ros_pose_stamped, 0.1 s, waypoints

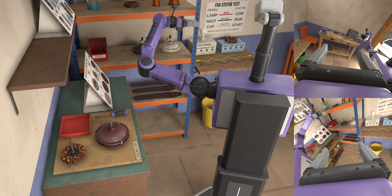R 354 -232 492, 49 82 -29, 83 -54 -13, 94. L 470 309 541, 25 -97 -7, -95 -26 17, 94. Base. Camera -1034 253 988, 81 19 -55, 22 -97 -1
right_pose: {position: {x: 0.3544, y: -0.2315, z: 0.4916}, orientation: {x: -0.725, y: -0.347, z: -0.497, w: 0.328}}
right_gripper: {position: 0.0940}
left_pose: {position: {x: 0.4704, y: 0.3089, z: 0.5409}, orientation: {x: 0.615, y: -0.396, z: 0.500, w: 0.464}}
left_gripper: {position: 0.0940}
base: {forward: 0.0000, left: 0.0000, turn_left: 0.000}

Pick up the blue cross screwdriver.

right_pose: {position: {x: 0.3548, y: -0.2310, z: 0.4916}, orientation: {x: -0.725, y: -0.346, z: -0.497, w: 0.328}}
left_pose: {position: {x: 0.4709, y: 0.3095, z: 0.5407}, orientation: {x: 0.615, y: -0.396, z: 0.500, w: 0.464}}
base: {forward: 0.0263, left: 0.0020, turn_left: 0.159}
